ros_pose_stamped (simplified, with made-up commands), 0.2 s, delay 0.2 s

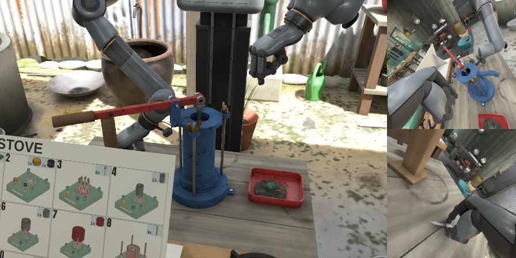R 442 -226 17, -9 -8 -99, 45 -89 3, 1, tips 16 34 124, 25 59 125, 6 44 73, -13 40 65. L 507 153 348, 2 0 -100, -47 88 -1, 0, tips 23 -43 81, 24 -48 124, 6 -44 75, -13 -40 67. Base. Camera 1312 126 685, -85 -15 -51, -17 98 0
right_pose: {position: {x: 0.4421, y: -0.2263, z: 0.0175}, orientation: {x: 0.972, y: 0.228, z: -0.052, w: 0.027}}
right_gripper: {position: 0.0010}
right_thumb: {thumb_x: 0.0158, thumb_y: 0.0340, thumb_z: 0.1235}
right_index: {index_x: 0.0246, index_y: 0.0594, index_z: 0.1249}
right_middle: {middle_x: 0.0056, middle_y: 0.0436, middle_z: 0.0729}
right_ring: {ring_x: -0.0132, ring_y: 0.0403, ring_z: 0.0646}
left_pose: {position: {x: 0.5067, y: 0.1533, z: 0.3485}, orientation: {x: -0.242, y: 0.970, z: -0.001, w: 0.008}}
left_gripper: {position: 0.0000}
left_thumb: {thumb_x: 0.0234, thumb_y: -0.0435, thumb_z: 0.0809}
left_index: {index_x: 0.0235, index_y: -0.0475, index_z: 0.1240}
left_middle: {middle_x: 0.0056, middle_y: -0.0440, middle_z: 0.0753}
left_ring: {ring_x: -0.0131, ring_y: -0.0402, ring_z: 0.0669}
base: {forward: 0.0000, left: 0.0000, turn_left: 0.000}

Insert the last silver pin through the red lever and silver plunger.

right_pose: {position: {x: 0.4346, y: -0.2267, z: 0.0678}, orientation: {x: 0.975, y: 0.215, z: -0.054, w: 0.007}}
right_gripper: {position: 0.0000}
right_thumb: {thumb_x: 0.0193, thumb_y: 0.0543, thumb_z: 0.1163}
right_index: {index_x: 0.0226, index_y: 0.0402, index_z: 0.1167}
right_middle: {middle_x: 0.0056, middle_y: 0.0436, middle_z: 0.0689}
right_ring: {ring_x: -0.0132, ring_y: 0.0403, ring_z: 0.0608}
left_pose: {position: {x: 0.5069, y: 0.1533, z: 0.3484}, orientation: {x: -0.242, y: 0.970, z: -0.001, w: 0.008}}
left_thumb: {thumb_x: 0.0234, thumb_y: -0.0440, thumb_z: 0.0809}
left_index: {index_x: 0.0233, index_y: -0.0474, index_z: 0.1242}
left_middle: {middle_x: 0.0056, middle_y: -0.0437, middle_z: 0.0755}
left_ring: {ring_x: -0.0130, ring_y: -0.0406, ring_z: 0.0667}
